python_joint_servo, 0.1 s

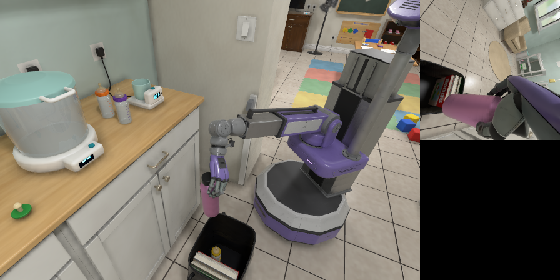R joints -11 103 170 30 -80 -96, 729 218 712, 42 -6 -91, -14 98 -13, 55, tips 15 12 123, 22 81 123, 3 84 124, -13 81 119, -28 78 107. Torso joints 273. Camera 934 764 1374, -26 -76 -60, -95 32 2
arm.servo_j([-0.194, 1.790, 0.170, 0.518, -1.399, -1.670])
arm.gripper.move(0.055)
arm.move_thumb(0.015, 0.012, 0.123)
arm.move_index(0.022, 0.081, 0.123)
arm.move_middle(0.003, 0.084, 0.124)
arm.move_ring(-0.013, 0.081, 0.119)
arm.move_little(-0.028, 0.078, 0.107)
torso.move(0.273)

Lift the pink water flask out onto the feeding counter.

arm.servo_j([-0.173, 1.866, 0.177, 0.493, -1.408, -1.622])
arm.gripper.move(0.040)
arm.move_thumb(0.015, 0.056, 0.106)
arm.move_index(0.020, 0.059, 0.120)
arm.move_middle(0.005, 0.065, 0.119)
arm.move_ring(-0.012, 0.071, 0.118)
arm.move_little(-0.027, 0.080, 0.107)
